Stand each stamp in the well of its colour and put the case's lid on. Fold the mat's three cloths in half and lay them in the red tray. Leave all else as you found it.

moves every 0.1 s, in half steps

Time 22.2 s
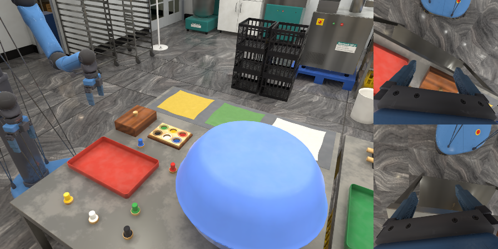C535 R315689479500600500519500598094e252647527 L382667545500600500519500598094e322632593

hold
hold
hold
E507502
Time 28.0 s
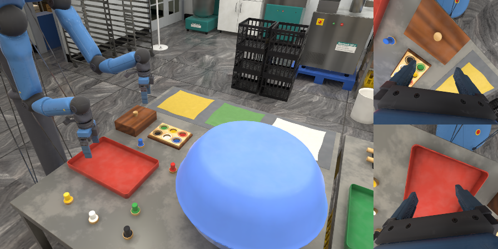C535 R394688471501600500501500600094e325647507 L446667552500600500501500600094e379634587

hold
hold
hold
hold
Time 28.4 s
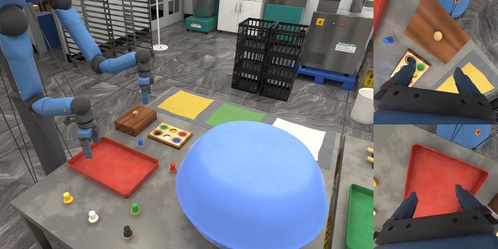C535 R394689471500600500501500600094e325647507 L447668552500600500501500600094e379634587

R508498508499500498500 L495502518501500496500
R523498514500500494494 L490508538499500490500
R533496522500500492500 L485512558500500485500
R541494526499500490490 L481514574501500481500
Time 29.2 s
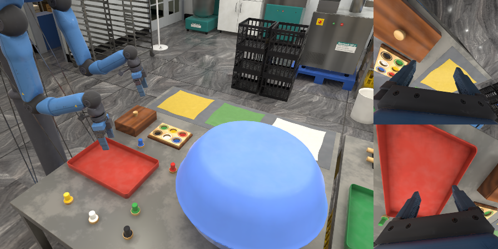C535 R410687481513599500501500600079e328648504 L439672580523597500501500600094e356646603

R555496534501500487500 L464502591500492492500
R555496534501500487496 L464500591502492493500
R553498535501498489500 L462498592502492493500
R553500533501498489495 L460498592500492494500
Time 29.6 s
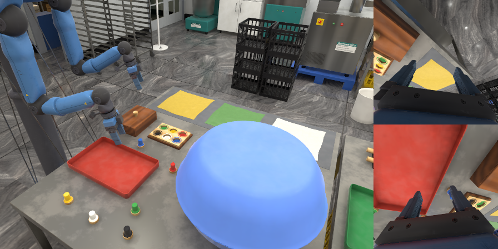C535 R424686490523597500501500600065e333648502 L430672603529596501494500600094e341648609

R553502533499498490500 L460498592502492493500
R552502535500498492496 L462498592502492493500
R551502533502498491500 L464498591502492493500
R550502531502500491497 L464498587503492495500
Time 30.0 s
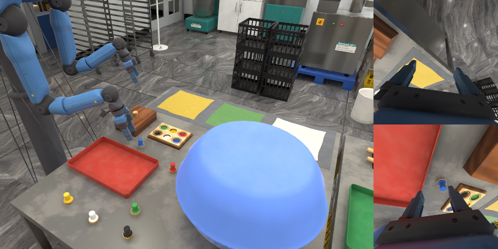C535 R436687497530596500500500600058e339648501 L421671623534594504488500599094e330648609

R545502527500500492500 L467498576501494496500
R538500523500498494500 L472500564501494496500
R528500517501498496500 L481500549
R518500514499500496500 L486498533501496498500
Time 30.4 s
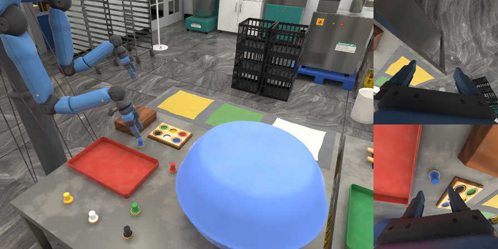C535 R443687502533594500499500600058e345648502 L416671636537593505485500599094e326647605

R508500506 L492498517
R502500501502500499497 L497500505
R500500500502500499497
hold
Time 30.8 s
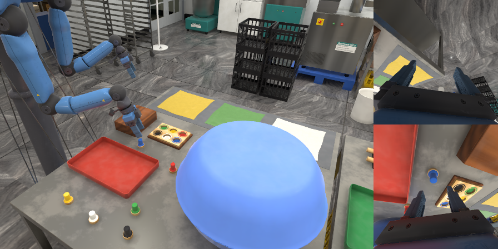C535 R444688503534594501499500600055e345648502 L415671638537593506484500599094e325647605

hold
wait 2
L500500500
R500498500 L500504500
Re502512499 L500512500e500512500
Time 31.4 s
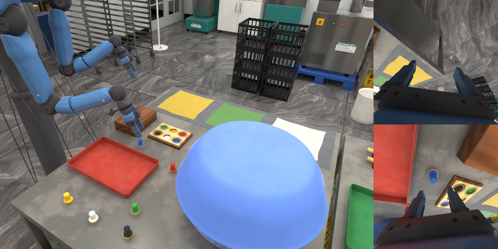C535 R444688503534594501499500600055e345648502 L415672638537593506484500599094e325647605

R500498500e504520501 L500518500e500522500
Re506526500 L500520500e502526501
Re508526500 L500524500e500528500
Re508530500 L500530500e500532500
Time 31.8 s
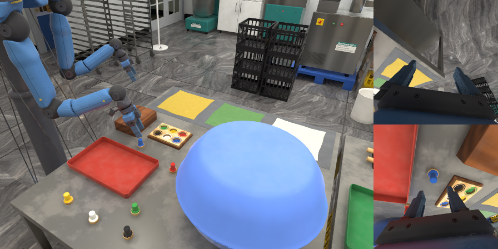C535 R444687503534594501499500600055e346653502 L415677638537593506484500599094e325653605

Re511534501 L500534500e500536500
Re513538501 L500538500e500538500
Re515538500 L500540500e500540500
Re516538499 L500540500e500540500
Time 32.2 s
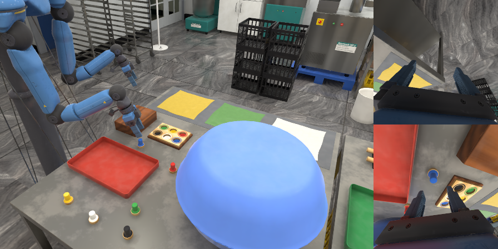C535 R444687503534594501499500600055e349661502 L415686638537593506484500599094e325661605

Re516538499 L500540500e500540500
Re519538501 L500540500e500540500
Re519538501 L500538500e500540500
Re521536500 L500536500e500540500
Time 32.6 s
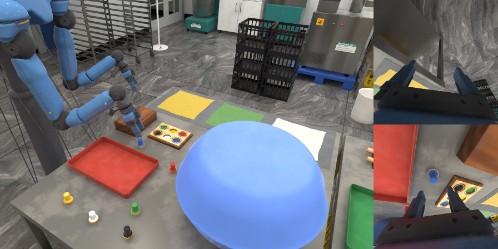C535 R444687503534594501499500600055e353669502 L415695638537593506484500599094e325670605

Re519532501 L500534500e500536500
Re516528499 L500530500e500532500
R500500500e515524500 L500526500e500526500
Re513518501 L500520500e500522500
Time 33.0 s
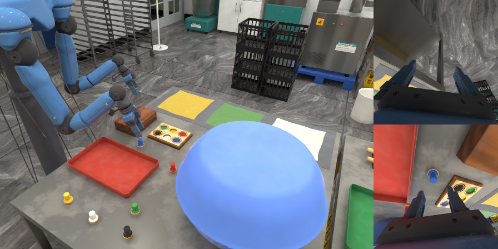C535 R444687503534594501499500600055e357676502 L415702638537593506484500599094e326677605

Re508514500 L498516501e500516500
L498510499e500510500
L499504498
hold
hold
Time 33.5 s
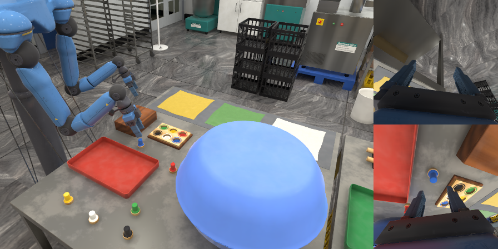C535 R444687503534594501499500600055e358678502 L415703637537593506484500599094e325680605

hold
R499514498500500500497
R499528498500500500493
R499540498
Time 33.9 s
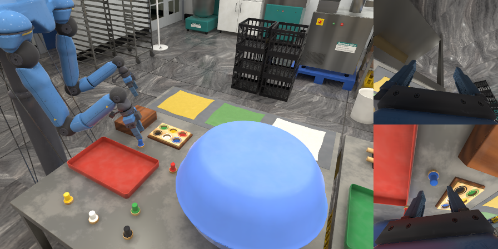C535 R444690502534594501499500600055e356678502 L415704637537593506484500599094e325680605

R499546498498500501487
R498550499
R498548499
R499538498
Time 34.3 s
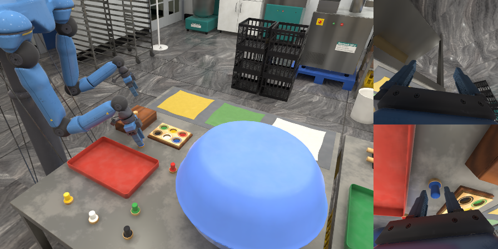C535 R444701502534594500499500600042e351679502 L415704637537593506484500599094e325680605

R500526500
R500514500
R500504500500500500497
R500500500500500500497
R498498501500500500497
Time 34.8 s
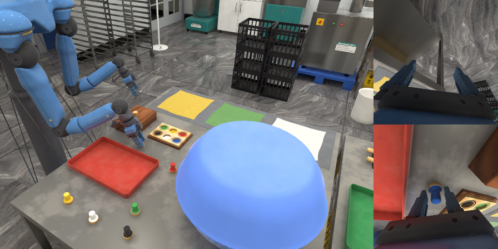C535 R444705502534594500499500600042e350679502 L415704637537593506484500599094e325680605

R500498500500500500497
R500500500
hold
hold
hold
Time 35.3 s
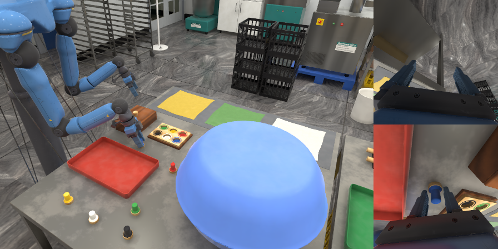C535 R444705502534594500499500600039e350679502 L415704637537593506484500599094e325680605

R500500500500500500461
hold
hold
hold
hold
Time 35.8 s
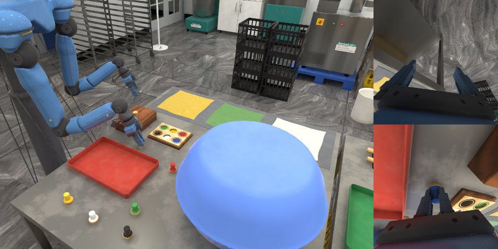C535 R444704502534594500499500600020e350679502 L415704637537593506484500599094e325680605

hold
R500488500
R500470500
R509454502
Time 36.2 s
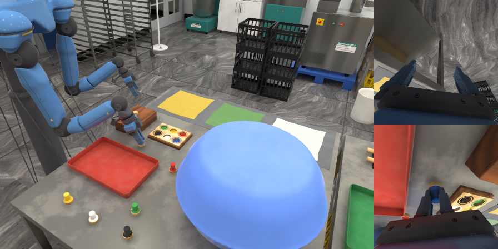C535 R444700502534594500499500600020e351679502 L415704637537593506484500599094e325680605

R519450503
R543462506500498500500
R569480509
R584492511500498500500
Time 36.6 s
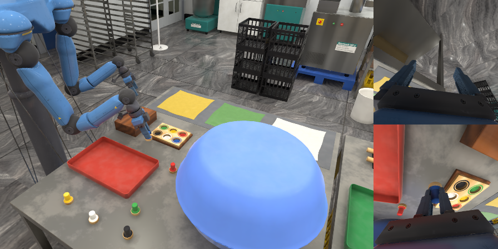C535 R456693504534594500498500600020e363676502 L415704637537593506484500599094e325680605

R589498512
R591498512499498498500
R591498512
R586498511501498498500
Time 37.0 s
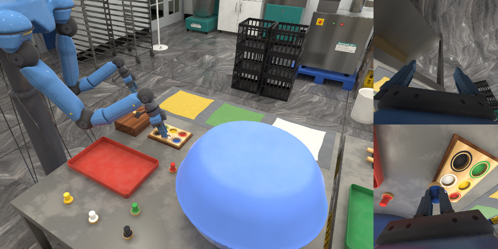C535 R476693506534594500497501600020e380669503 L415704637537593506484500599094e325680605

R582500510502496499500
R567508508
R548514507
R526520503499500498500
